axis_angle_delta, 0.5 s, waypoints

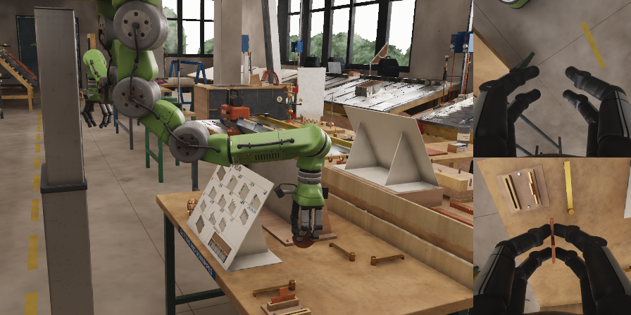R 458 -373 180, -3 0 -100, 16 99 -1, 0, tips 18 -6 145, 18 7 146, -18 7 146, -18 -5 146. L 32 590 352, -1 0 -100, -82 57 0, 33, tips 19 24 146, 18 -25 147, -18 -24 147, -18 24 147. Base. Camera -129 -1347 647, 36 90 -22, 93 -37 2

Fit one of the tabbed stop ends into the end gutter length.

right position: 7.9 14.3 11.1; rotation: 0.27 -0.04 0.96 4.2; thumb: 0.0 3.4 -2.6; index: 0.0 -4.8 -4.5; middle: 0.0 -4.7 -4.2; ring: 0.0 4.7 -4.4
left position: 0.0 0.0 0.0; rotation: -0.79 -0.61 0.07 0.1; gripper: 3.3; thumb: 0.0 0.0 0.0; index: 0.0 -0.1 0.0; middle: 0.0 0.1 -0.1; ring: 0.0 0.0 0.0
